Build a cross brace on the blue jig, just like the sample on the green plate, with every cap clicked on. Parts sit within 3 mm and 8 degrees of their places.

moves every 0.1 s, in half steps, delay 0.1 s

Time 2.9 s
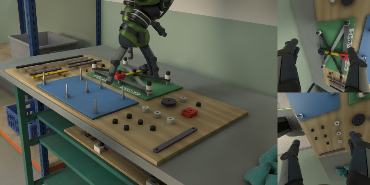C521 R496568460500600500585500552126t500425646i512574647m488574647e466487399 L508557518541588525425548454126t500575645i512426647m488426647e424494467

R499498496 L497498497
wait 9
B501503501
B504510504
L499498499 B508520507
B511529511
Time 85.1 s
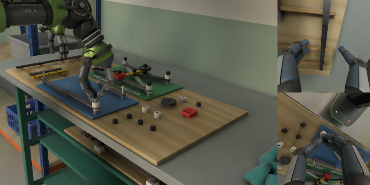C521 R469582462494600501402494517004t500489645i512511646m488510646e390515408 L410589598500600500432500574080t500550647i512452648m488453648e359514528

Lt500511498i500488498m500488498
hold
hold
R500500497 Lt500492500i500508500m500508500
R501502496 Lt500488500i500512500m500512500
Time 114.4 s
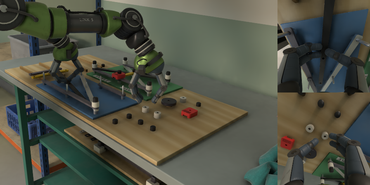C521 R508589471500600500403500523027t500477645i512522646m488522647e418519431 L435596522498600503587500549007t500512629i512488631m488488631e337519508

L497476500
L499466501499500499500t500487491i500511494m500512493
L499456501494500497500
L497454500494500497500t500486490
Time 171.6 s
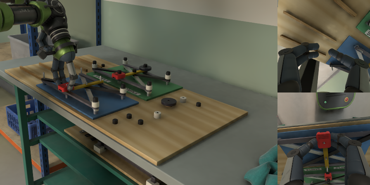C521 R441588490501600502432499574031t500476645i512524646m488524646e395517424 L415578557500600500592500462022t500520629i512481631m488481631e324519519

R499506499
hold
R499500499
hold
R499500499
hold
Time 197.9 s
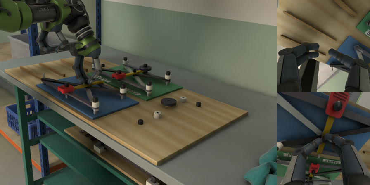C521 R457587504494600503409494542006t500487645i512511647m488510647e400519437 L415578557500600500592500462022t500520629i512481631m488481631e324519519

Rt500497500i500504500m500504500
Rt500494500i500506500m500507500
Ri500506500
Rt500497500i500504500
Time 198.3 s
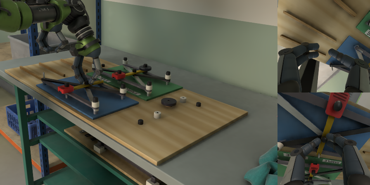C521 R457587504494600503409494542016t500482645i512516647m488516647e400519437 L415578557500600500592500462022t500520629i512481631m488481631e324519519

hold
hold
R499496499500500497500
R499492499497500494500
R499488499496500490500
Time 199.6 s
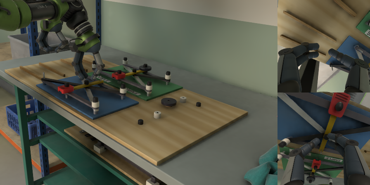C521 R458583503500600500409500542021t500481645i512519647m488518647e400519436 L415578557500600500592500462022t500520629i512481631m488481631e324519519

R508500494
R506502497
R501506499
R499506499
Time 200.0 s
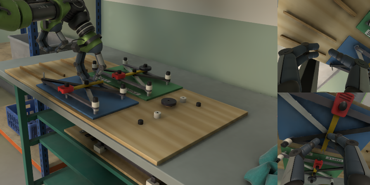C521 R460584503500600500409500542021t500481645i512519647m488518647e400519436 L415578557500600500592500462022t500520629i512481631m488481631e324519519

R499508499
R499508499
R499508499
R499510499
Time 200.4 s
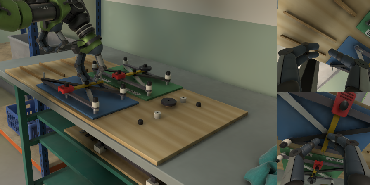C521 R460585503500600500409500542020t500481645i512518646m488518646e400519437 L415578557501600500592500462022t500520629i512481631m488481631e324519519

R499510499
R500510497
hold
R499508499m500502501
R497506500i500501501
R499502499m500502502
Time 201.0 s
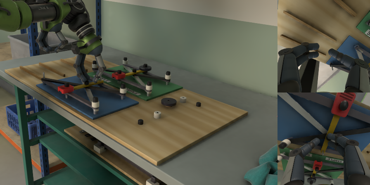C521 R460585503500600500409499542020t500481645i512518646m488517646e400519437 L415578557501600500592500462022t500520629i512481631m488481631e324519519

R500496497i500502502
R500492497
R500490497
hold
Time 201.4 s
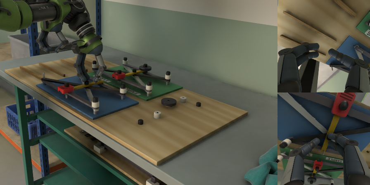C521 R460584503500600500409500542021t500481645i512519647m488519647e400519436 L415578557500600500592500462022t500520629i512481631m488481631e324519519

Ri500499499m500500499
Rm500499499
hold
hold
R503486500t500494500i500506500m500506500
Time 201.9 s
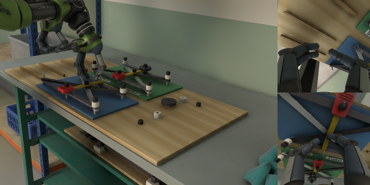C521 R460584503500600500409500542021t500481645i512518647m488519647e400519436 L415578557501600500592500462022t500520629i512481631m488481631e324519519

R511472497500502500500t500485500i500515500m500514500
R538466490500508500500t500481500i500519500m500519500
R568470479500514500500t500486500i500514500m500514500
R601478470500520500500
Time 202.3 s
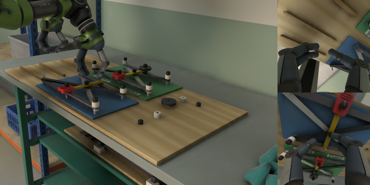C521 R461581502500600500410500543038t500471645i512527647m488527647e400519437 L415578557500600500592500462022t500520629i512481631m488481631e324519519

R623484466500524500500
R637490463499526499500
R642494460499528499500
R644496458499528499500
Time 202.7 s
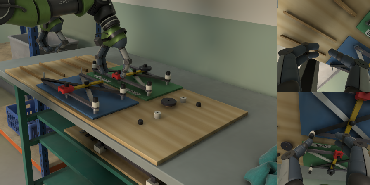C521 R483577497499600501417499556059t500461645i512537647m488537647e408519446 L415578557501600500592500462022t500520629i512481631m488481631e324519519

R644498458499528499500
R639506460500528497500
R634516463500528497500
R611534469500522497500
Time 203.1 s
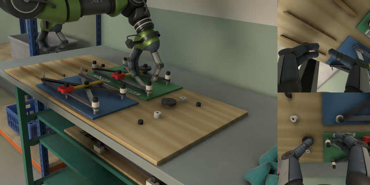C521 R510577490499600500428499569059t500461645i512538647m488537647e425515455 L415578557501600500592500462022t500520629i512481631m488481631e324519519

R585548476499516499500
R548552485499510499500
R521544493
R503526497
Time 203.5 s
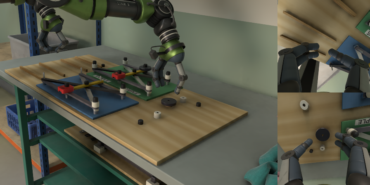C521 R527585485499600500436499577059t500461645i512538647m488537647e441508460 L415578557500600500592500462022t500520629i512481631m488481631e324519519

hold
hold
R497500500
hold
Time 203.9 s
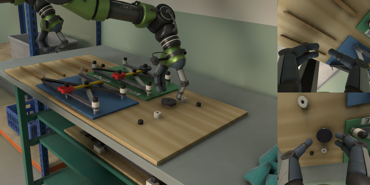C521 R528589485499600500437500578059t500461645i512538647m488537647e443507461 L415578557500600500592500462022t500520629i512481631m488481631e324519519

hold
hold
hold
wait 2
R497496500
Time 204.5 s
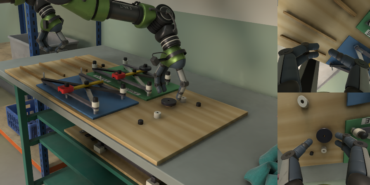C521 R528589485500600500437500578059t500461645i512538647m488537647e443507461 L415578557500600500592500462022t500520629i512481631m488481631e324519519

hold
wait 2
R497506500
R497516500
R497526500
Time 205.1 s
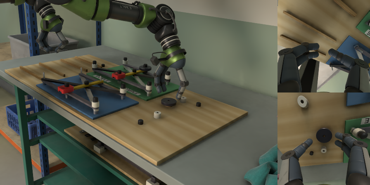C521 R527589485500600500437500578059t500461645i512538647m488537647e443507461 L415578557500600500592500462022t500520629i512481631m488481631e324519519

R499532499500502497500
R499530499
R497522500
R497510500500500500500
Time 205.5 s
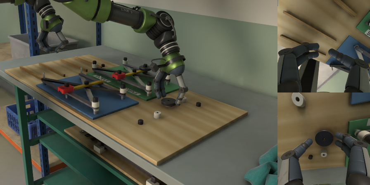C521 R527595485500600500438500578059t500461645i512538647m488537647e445505462 L415578557500600500592500462022t500520629i512481631m488481631e324519519

hold
hold
hold
Rt500505500i500495500m500495500
hold
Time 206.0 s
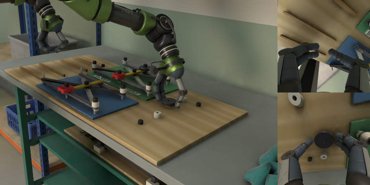C521 R527596485500600500438500578059t500461645i512537647m488537647e446505463 L415578557500600500592500462022t500520629i512481631m488481631e324519519

Rt500505500i500495500m500495500
Rt500505500i500495500m500495500
Rt500505500i500495500m500495500
Rt500505500i500495500m500494500
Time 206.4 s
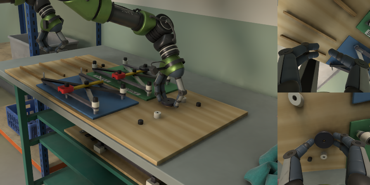C521 R527596485500600500438500578048t500467645i512532647m488532647e446505463 L415578557500600500592500462022t500520629i512481631m488481631e324519519

Rt500502499i500498499m500498499
Rt500508498i500494498m500494498
Rt500514496i500490497m500489497
Rt500516496i500488497m500488497
hold
Rm500487498
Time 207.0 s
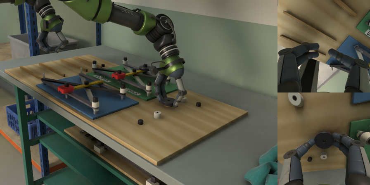C521 R527596485500600500438500578044t500469645i512530646m488530646e446505463 L415578557500600500592500462022t500520629i512481631m488481631e324519519

R499492499
R499480499
R497460500
R496436501
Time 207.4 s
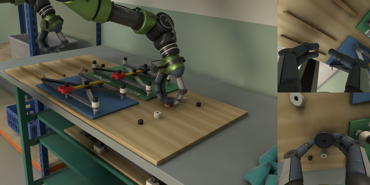C521 R528594485500600500438500578043t500469645i512530646m488530647e446505462 L415578557500600500592500462022t500520629i512481631m488481631e324519519

R477424509500492500500
R449422523500482500500
R417438539500472500500
R393460552500464500500
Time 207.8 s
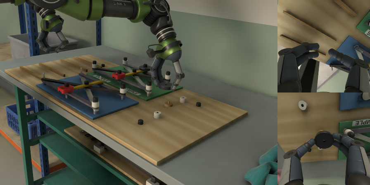C521 R524583487501600500434500575043t500469645i512530646m488530647e438510459 L415578557500600500592500462022t500520629i512481631m488481631e324519519

R381482560500460503500
R376494561500458503500
R376500561500458503500
R376502561501456501500
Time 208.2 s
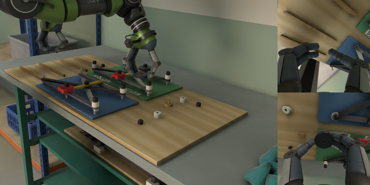C521 R502578498500600500417500555043t500469645i512530646m488530647e421516455 L415578557500600500592500462022t500520629i512481631m488481631e324519519

R378502560501456501500
R381502560501458501500
R390506552501462501500
R406512545501468501500
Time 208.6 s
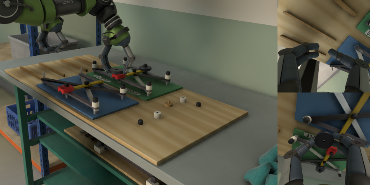C521 R482578508500600500406500534043t500469645i512530646m488530647e409518449 L415578557500600500592500462022t500520629i512481631m488481631e324519519

R431518533501476501500
R458524520500486503500
R479522510
R492514503501498501500
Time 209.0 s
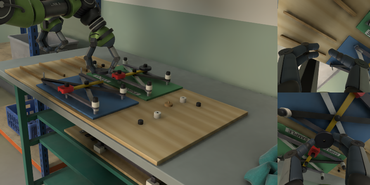C521 R469581515500600500402500518043t500469645i512530646m488530647e405519445 L415578557500600500592500462022t500520629i512481631m488481631e324519519

hold
hold
hold
hold
hold
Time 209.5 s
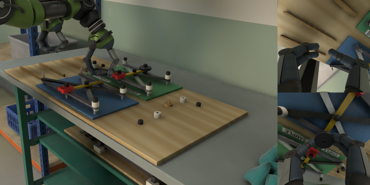C521 R468583515499600500401499517043t500469645i512530646m488530647e405519445 L415578557501600500592500462022t500520629i512481631m488481631e324519519

hold
hold
hold
R501500499
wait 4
R499500499501500501500
R497502497503500503500
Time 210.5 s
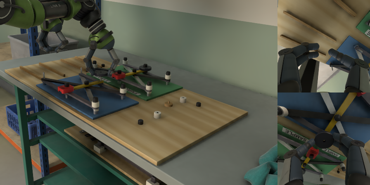C521 R468583515499600500401499517043t500469645i512530646m488530647e405519445 L415578557500600500592500462022t500520629i512481631m488481631e324519519

R497504497
R499506499
R499506499
Rt500514497i500489498m500487496
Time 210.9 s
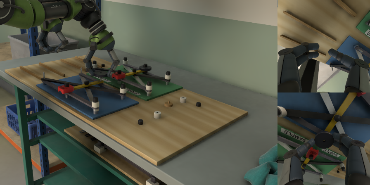C521 R468584515498600501402498517043t500469645i512530646m488530647e405519445 L415578557500600500592500462022t500520629i512481631m488481631e324519519

R499502499
R500502500
R499502501
R497502500
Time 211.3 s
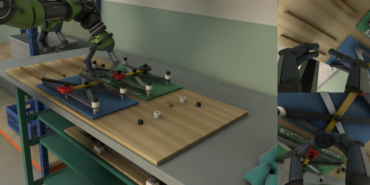C521 R468585515498600501401498517043t500469645i512530646m488530646e405519445 L415578557501600500592500462022t500520629i512481631m488481631e324519519

hold
R497504497
R499504499
R499506499
R500508500
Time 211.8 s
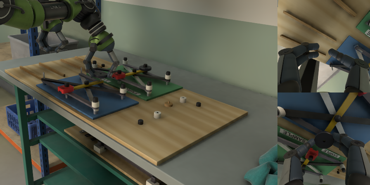C521 R468585515498600501401498517043t500469645i512530646m488530646e405519445 L415578557500600500592500462022t500520629i512481631m488481631e324519519

R500508500
R500510500
R500510500
R500510500
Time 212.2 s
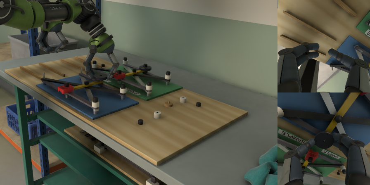C521 R468587515498600501401497517043t500469645i512530646m488530646e405519445 L415578557501600500592500462022t500520629i512481631m488481631e324519519

R500508500
R500508500
R500506500
hold
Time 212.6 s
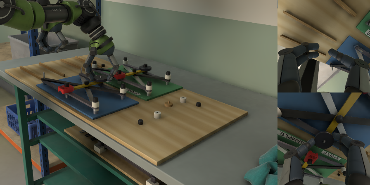C521 R468588515498600501401497517043t500469645i512530646m488530646e405519446 L415578557501600500592500462022t500520629i512481631m488481631e324519519

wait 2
Rt500507499i500494499m500493499
Rt500499500i500499500m500499500
Rt500498500i500501500m500501500
Rt500497500i500503500m500503500
Rt500497500i500504500m500504500
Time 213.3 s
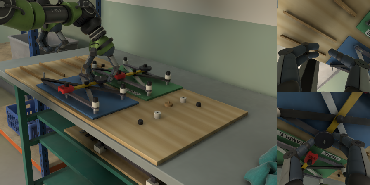C521 R468589515498600501401497517047t500467645i512531646m488532646e405519446 L415578557501600500592500462022t500520629i512481631m488481631e324519519

Rt500495500i500506500m500506500
Rt500495500
Rm500503500
hold
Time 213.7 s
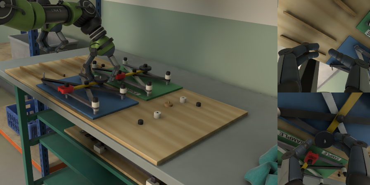C521 R468589515498600501401498517058t500462645i512537646m488538646e406519446 L415578557500600500592500462022t500520629i512481631m488481631e324519519

Rt500499501
R499492499
R499480499
R508466489500504500500
R521456473500510500500
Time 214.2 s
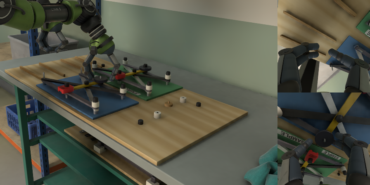C521 R468588515498600501401498517060t500461646i512538646m488538646e405519446 L415578557500600500592500462022t500520629i512481631m488481631e324519519

R543454450500518500500
R563460427499528499500
R578470411499534499500
R586480403499538499500
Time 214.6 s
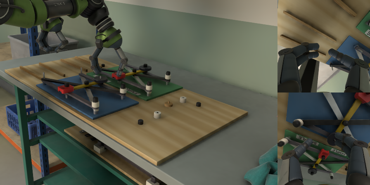C521 R477579505498600502405498530060t500461646i512538646m488538646e405519444 L415578557501600500592500462022t500520629i512481631m488481631e324519519

R591488398499540499500
R592494397497540497500
R592498397497540497500
R592500397497540497500
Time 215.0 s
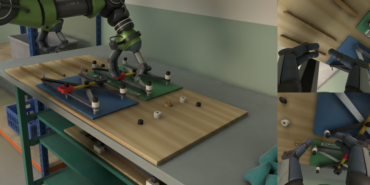C521 R493577487499600502415498552060t500461646i512538646m488538646e408519445 L415578557501600500592500462022t500520629i512481631m488481631e324519519

R589506397499540499500
R588516401499538499500
R575530414497532497500
R559544434496526499500
